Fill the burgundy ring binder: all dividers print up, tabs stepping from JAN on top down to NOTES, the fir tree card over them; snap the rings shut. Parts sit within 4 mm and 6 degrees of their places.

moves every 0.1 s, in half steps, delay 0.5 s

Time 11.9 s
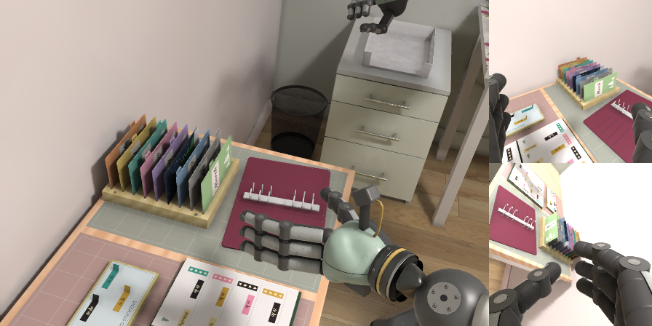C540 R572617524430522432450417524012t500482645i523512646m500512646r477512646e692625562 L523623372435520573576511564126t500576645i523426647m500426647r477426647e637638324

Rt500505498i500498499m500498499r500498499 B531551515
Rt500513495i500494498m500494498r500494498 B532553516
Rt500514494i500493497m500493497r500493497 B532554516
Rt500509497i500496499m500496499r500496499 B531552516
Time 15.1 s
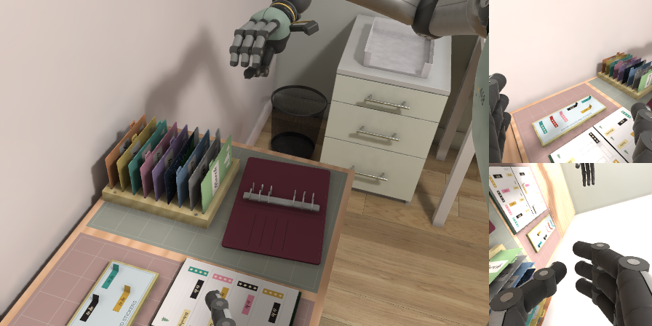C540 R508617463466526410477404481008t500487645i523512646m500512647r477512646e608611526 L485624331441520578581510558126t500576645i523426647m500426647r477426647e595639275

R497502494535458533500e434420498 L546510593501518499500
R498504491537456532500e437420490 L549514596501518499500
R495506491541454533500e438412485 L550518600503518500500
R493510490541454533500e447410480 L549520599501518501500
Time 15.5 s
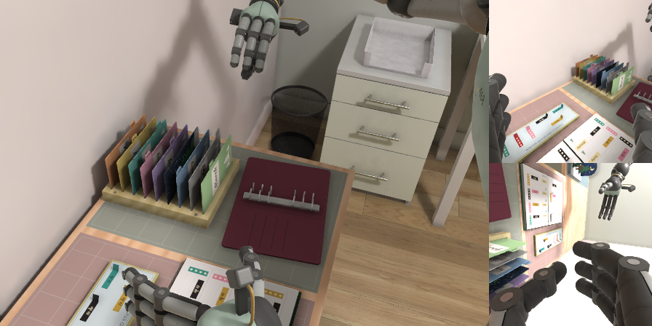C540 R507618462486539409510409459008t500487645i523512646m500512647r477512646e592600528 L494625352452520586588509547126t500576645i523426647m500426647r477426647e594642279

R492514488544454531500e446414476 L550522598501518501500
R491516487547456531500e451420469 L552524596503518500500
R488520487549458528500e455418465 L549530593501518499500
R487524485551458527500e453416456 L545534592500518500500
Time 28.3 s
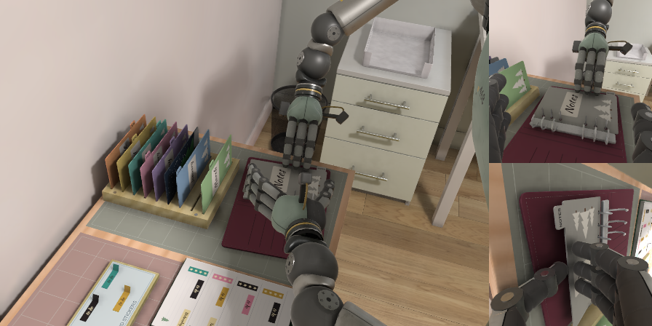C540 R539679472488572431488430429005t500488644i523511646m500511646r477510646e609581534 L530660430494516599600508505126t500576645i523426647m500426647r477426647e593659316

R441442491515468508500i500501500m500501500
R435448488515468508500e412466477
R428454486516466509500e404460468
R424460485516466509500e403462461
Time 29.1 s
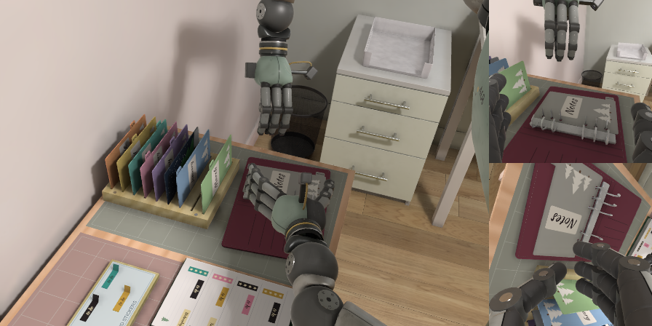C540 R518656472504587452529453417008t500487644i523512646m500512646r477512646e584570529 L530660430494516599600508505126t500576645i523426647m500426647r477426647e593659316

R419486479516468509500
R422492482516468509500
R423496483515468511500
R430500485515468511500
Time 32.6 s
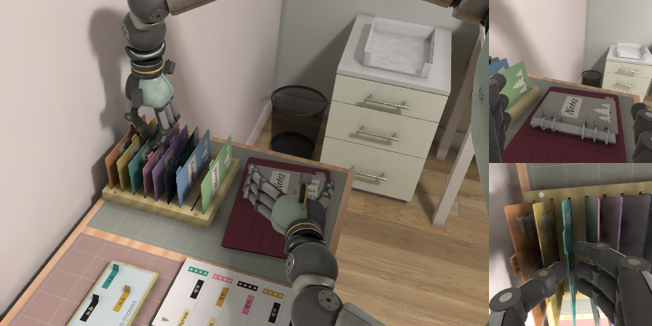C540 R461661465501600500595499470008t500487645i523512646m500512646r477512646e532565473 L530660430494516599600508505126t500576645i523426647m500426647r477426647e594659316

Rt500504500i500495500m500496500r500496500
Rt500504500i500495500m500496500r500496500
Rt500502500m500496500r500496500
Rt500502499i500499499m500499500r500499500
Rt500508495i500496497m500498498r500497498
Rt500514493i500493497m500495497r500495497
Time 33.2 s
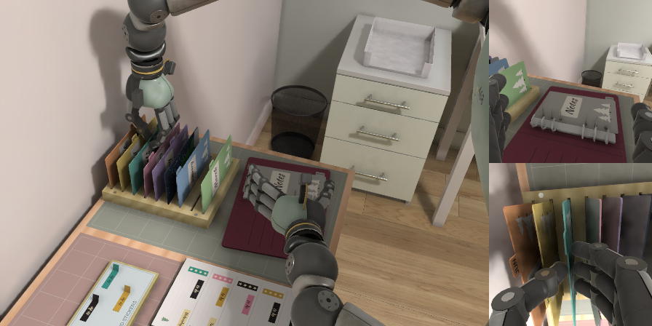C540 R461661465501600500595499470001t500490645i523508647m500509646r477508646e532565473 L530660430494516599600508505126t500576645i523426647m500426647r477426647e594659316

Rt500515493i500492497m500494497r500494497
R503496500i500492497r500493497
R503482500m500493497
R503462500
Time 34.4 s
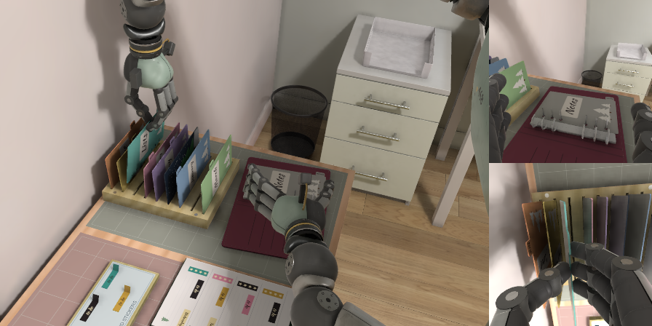C540 R461645465500600500595500470000t500492644i523506647m500507646r477507646e534554473 L530660430494516599600508505126t500576645i523426647m500426647r477426647e594659316

R511486498493506495500
R521474497488514492500e505492503
R533466497482520489500e512480513
R541466501478524488500e514476522
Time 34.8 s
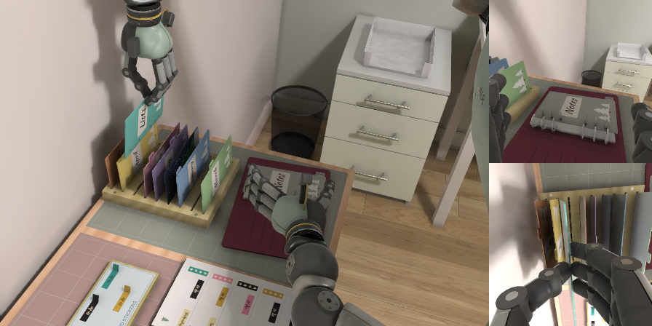C540 R461635465501600500595499470000t500492644i523506647m500507646r477507646e534550472 L530660430494516599600508505126t500576645i523426647m500426647r477426647e594659316

R548472503477524486500e522480539
R554478503477524486500e527488554
R558484504477524486500e535488563
R563490505477524486500e542492570
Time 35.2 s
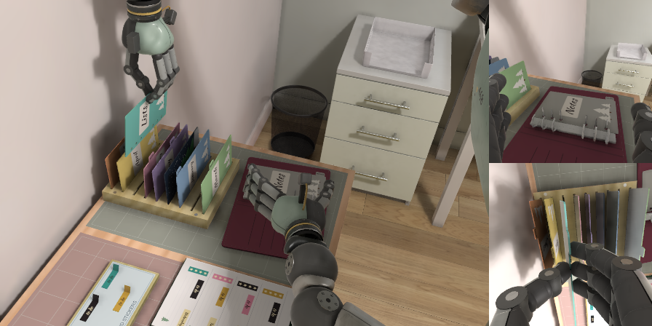C540 R464632464504600494593494464000t500492644i523506647m500507646r477507646e536547474 L530660430494516599600508505126t500576645i523426647m500426647r477426647e594659316

R568496506477524486500e547508579
R570502507477524486500e548526583
R575510508477524486500e556536587
R575514508477524486500e562544584
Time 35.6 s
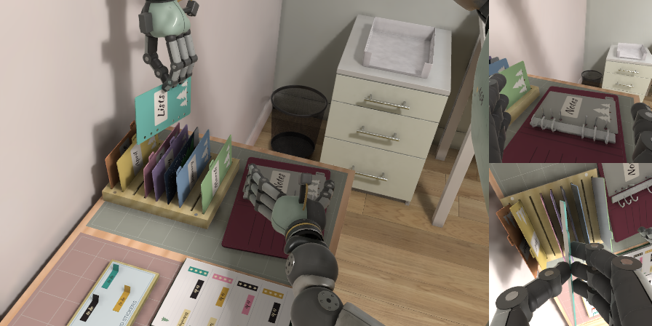C540 R474626464511596475583477450000t500492644i523506647m500507646r477507646e543543487 L530660430494516599600508505126t500576645i523426647m500426647r477426647e594659316

R573518510477524486500e567548577
R576524510475524485500e574550573
R576530510475524485500t500512494i500491496m500494498
R575532508477524486500
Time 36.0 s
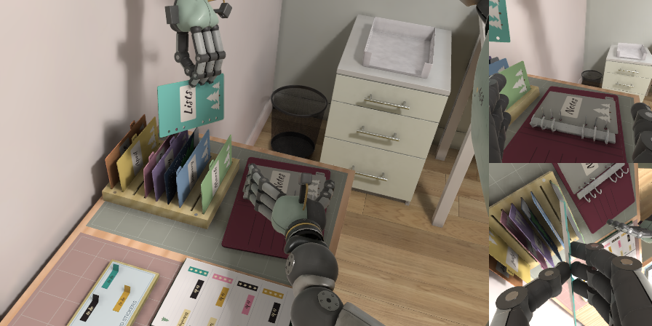C540 R489626465515589457570460441000t500492644i523506647m500507646r477507646e556547506 L530660430494516599600508505126t500576645i523426647m500426647r477426647e593659316

R570536507477524486500
R568538506477524486500
R565542506477524486500
R562546506477526486500
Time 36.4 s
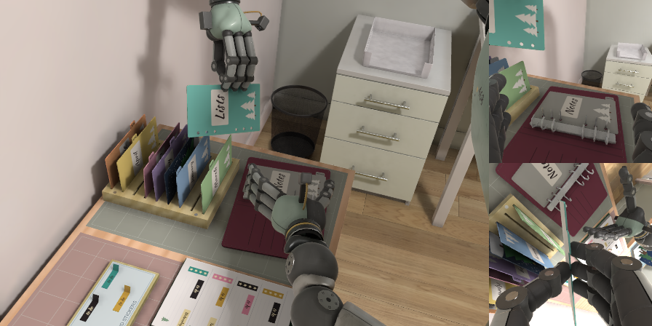C540 R505631467514578439553442438000t500492644i523506646m500507646r477507646e572558522 L530660430494516599600508505126t500576645i523426647m500426647r477426647e593659316

R556548506478524488500
R554552506478524488500
R547556504477524486500
R541558501477524486500
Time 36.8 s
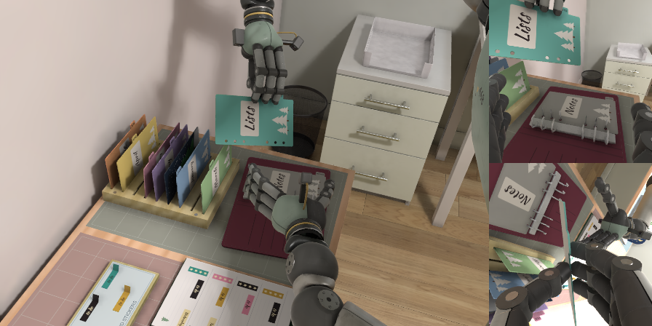C540 R522640469508562422532425443000t500492644i523506646m500507646r477507646e591570531 L530660430494516599600508505126t500576645i523426647m500426647r477426647e593659316

R531556499478524488500
R524556497478524488500
R516552497481522488500
R510540496486518491500
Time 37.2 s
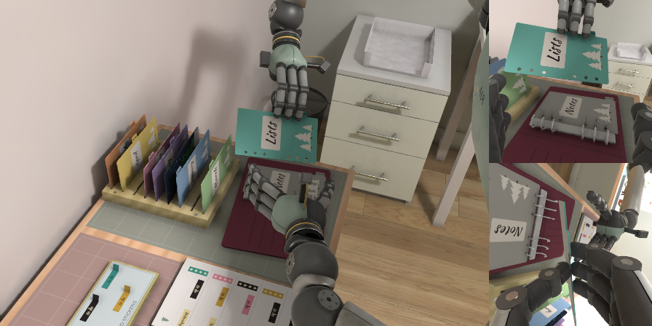C540 R532650470499550413516414451000t500492644i523506646m500507646r477507646e606578534 L530660430494516599600508505126t500576645i523426647m500426647r477426647e593659316

R506520497493510495500
hold
hold
hold
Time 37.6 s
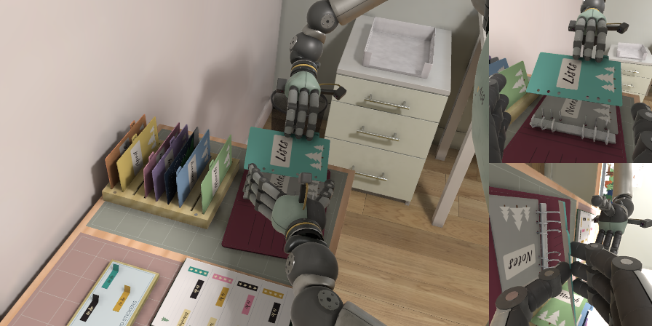C540 R538663470487535407499406465000t500492644i523506646m500507646r477507646e611584534 L530660430494516599600508505126t500576645i523426647m500426647r477426647e593659316

hold
hold
R500498497
R499498496
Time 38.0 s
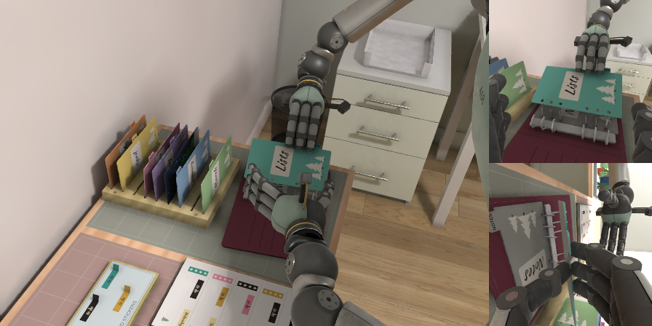C540 R539667470483531406494405470000t500492644i523506646m500507646r477507646e611585534 L530660430494516599600508505126t500576645i523426647m500426647r477426647e593659316

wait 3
R503504497
R503512495501500499500
R502516493
R502516496501498499500
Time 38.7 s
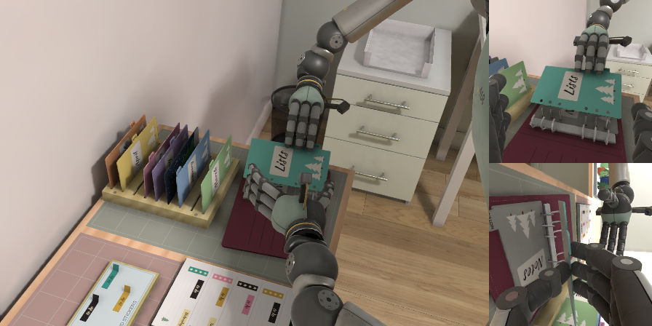C540 R538666469483531406494405470000t500492644i523506646m500507646r477507646e611585534 L530660430494516599600508505126t500576645i523426647m500426647r477426647e593659316

R501518499
R501518499
R503516497
R501514499
R501508499
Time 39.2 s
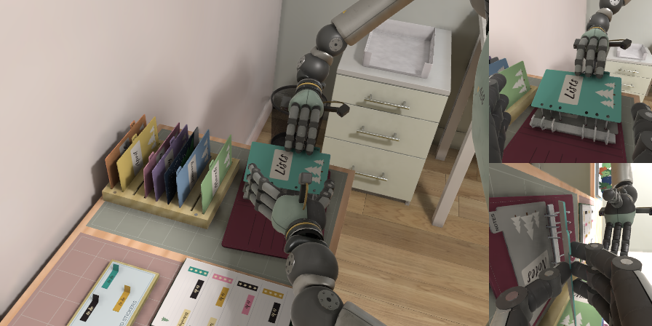C540 R538670469484532407493405469000t500492644i523506646m500507646r477507646e609587534 L530660430494516599600508505126t500576645i523426647m500426647r477426647e593659316

hold
hold
R500498497
Rt500509496i500493497m500495498r500494498
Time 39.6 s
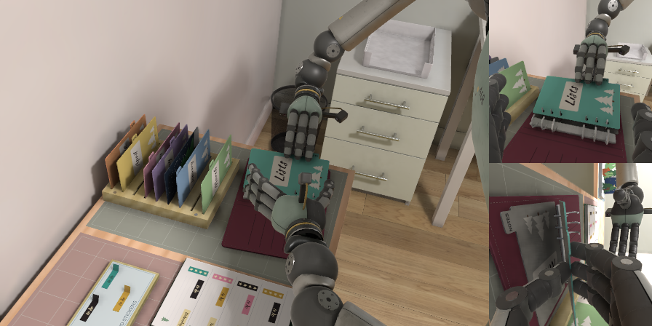C540 R538674469484532407493405469000t500492644i523506646m500507646r477507646e607589533 L530660430494516599600508505126t500576645i523426647m500426647r477426647e593659316

Rt500503499i500498499m500498499r500498499
Rt500499500i500501500m500501500r500501500
hold
Rt500499500i500501500m500501500r500501500
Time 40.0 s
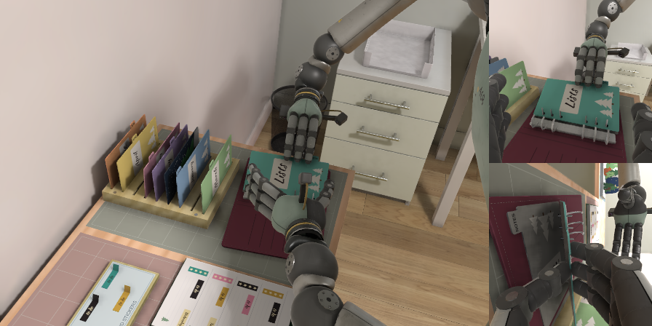C540 R538674469484532407493405469000t500492644i523506646m500507646r477507646e607589533 L530660430494516599600508505126t500576645i523426647m500426647r477426647e593659316

Rm500501500
Rt500497500i500503500m500503500r500503500
hold
hold
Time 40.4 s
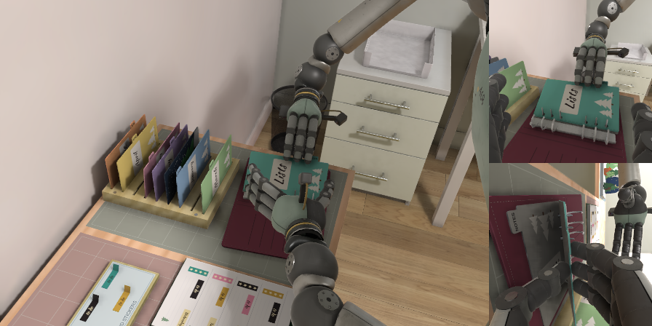C540 R538674469484532407493405469000t500491644i523508647m500508646r477508647e607589533 L530660430494516599600508505126t500576645i523426647m500426647r477426647e593659316

hold
hold
R503502497507502499500
R503506497517502498500
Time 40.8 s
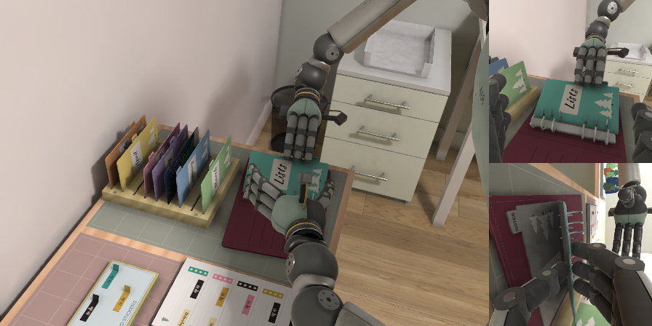C540 R538674469484532407493405469005t500488645i523510647m500511646r477511646e607589533 L530660430494516599600508505126t500576645i523426647m500426647r477426647e593659316

R503510497527500497500
R502514496534500496500
R503514500537500493500
R501510504537500493500
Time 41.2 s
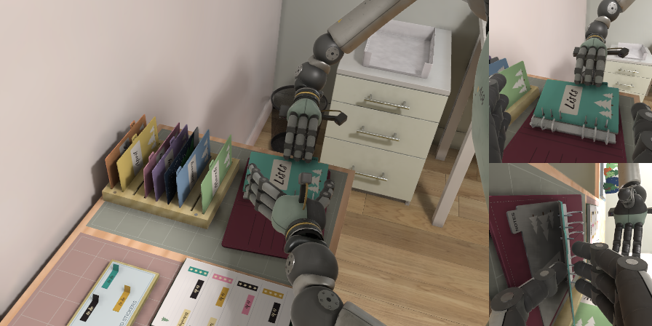C540 R538675469483534407492406467006t500488645i523511647m500511646r477511647e607589533 L530660430494516599600508505126t500576645i523426647m500426647r477426647e593659316

R502502511537500493500
R503492516534502493500
R495478515527510492500
R485466511519520491500i500501500
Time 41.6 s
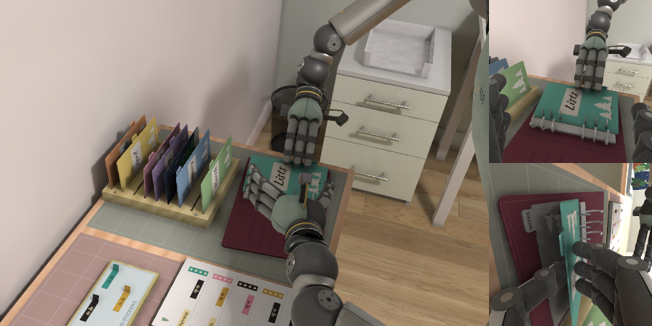C540 R539679469485558420489418443006t500487645i523511647m500511646r477511647e609585534 L530660430494516599600508505126t500576645i523426647m500426647r477426647e593659316

R471456507512528492500t500499500m500501500
R461450505506532492500r500501500
R453450505505534490500
R446452503506536492500e483486502
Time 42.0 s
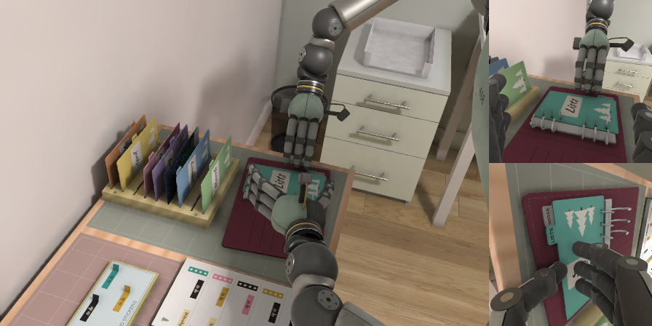C540 R538678473486574434483433428006t500488645i523511647m500511646r477511647e611582534 L530660430494516599600508505126t500576645i523426647m500426647r477426647e593659316

R438454500506536492500
R432454499505536493500
R429458499505534493500
R425458497506534492500
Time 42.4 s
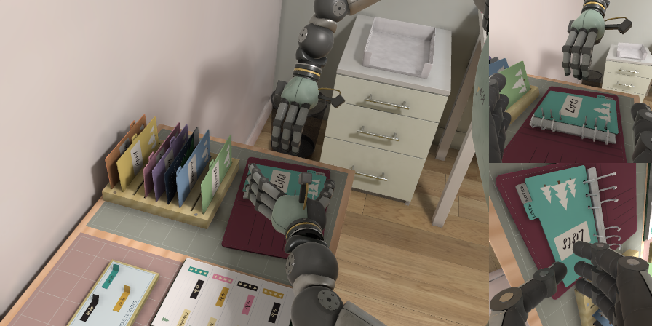C540 R530668475477579444462440430007t500487645i523512647m500512646r477512647e613579535 L530660430494516599600508505126t500576645i523426647m500426647r477426647e593659316

R419460497506536492500
R418464496506536492500e423482483
R417468494506536492500e416482479
R415470496506536492500e415482474
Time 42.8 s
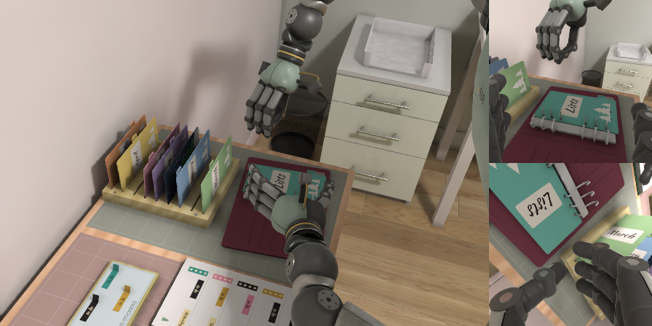C540 R515659476468583455440445441008t500487645i523512647m500512646r477512647e605577534 L530660430494516599600508505126t500576645i523426647m500426647r477426647e593659316

R418478496505536493500e417486467
R415478493505536493500e412484459 Le499500501
R420486492506536492500
R423488492506536492500
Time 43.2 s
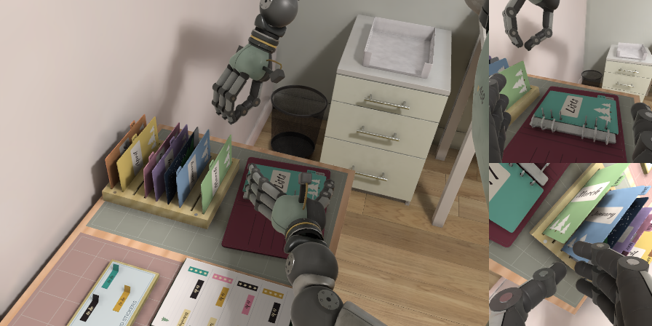C540 R494650476463588470421453460008t500487645i523512647m500512646r477512647e588573531 L530661430494516599600508505126t500576645i523426647m500426647r477426647e593659316

R427490490506534492500
R433498491506536492500
R437504490507536493500
R441510488507536493500
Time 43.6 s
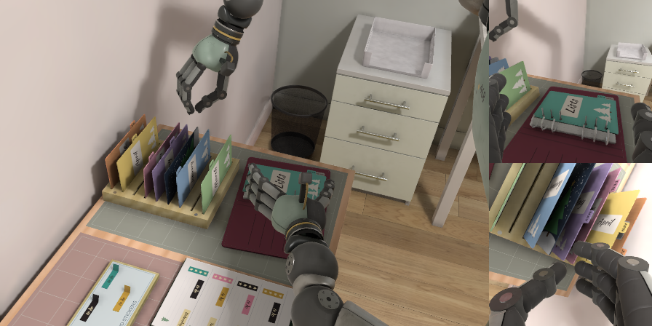C540 R477648476463591482411459479008t500487645i523512647m500512646r477512647e569570522 L530661430494516599600507505126t500576645i523426647m500426647r477426647e594659316

R450518489506534492500
R455522489506534492500
R469520490506528495500
R481514493504520496500
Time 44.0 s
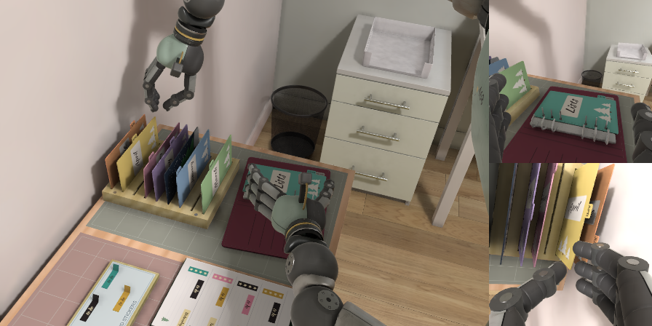C540 R460648474466594497406466505008t500487645i523512647m500512646r477512647e552569508 L530660430494516599600508505126t500576645i523426647m500426647r477426647e594659316

R493506498501510499500
hold
R503498500
hold
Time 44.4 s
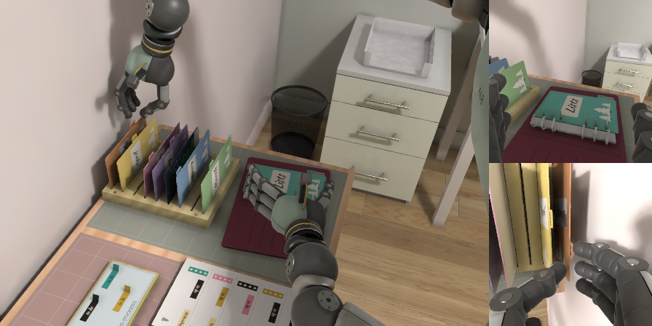C540 R451652472472596507407471524008t500487645i523512647m500512646r477512647e540571493 L529660430494516599600508505126t500576645i523426647m500426647r477426647e594659316

R503500497
R504510496e497498494
R506522497e499506499
R504524499
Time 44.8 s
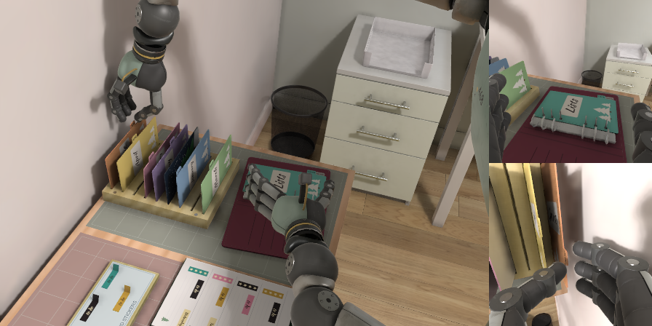C540 R450653472473596509408471528008t500487645i523512647m500512646r477512647e538571490 L530660430494516599600508505126t500576645i523426647m500426647r477426647e594659316

R503524500499502501500
R504520499
R504512499
R501504499
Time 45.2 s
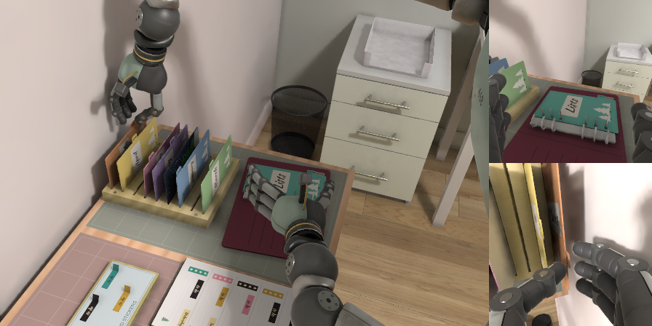C540 R451656472473596509408471528008t500487645i523512647m500512646r477512647e538572490 L530660430494516599600508505126t500576645i523426647m500426647r477426647e594660316

hold
hold
hold
Rt500503500i500496500m500497500r500497500
